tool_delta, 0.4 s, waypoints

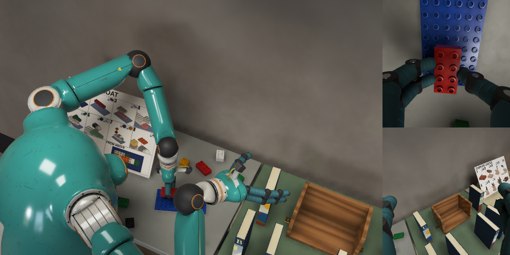R 238 903 804, 82 21 53, 53 4 -85, 126, tips 0 -75 146, 12 74 147, -12 74 147. L 0 1380 1140, 5 100 4, -7 4 -100, 25, tips 0 22 144, 12 -21 146, -12 -20 146. Base. Camera 1439, 4 68 73, 100 -6 0

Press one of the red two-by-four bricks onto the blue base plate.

R500500500 L499501503500500499485t500469484i500525489m500525489 B500500500
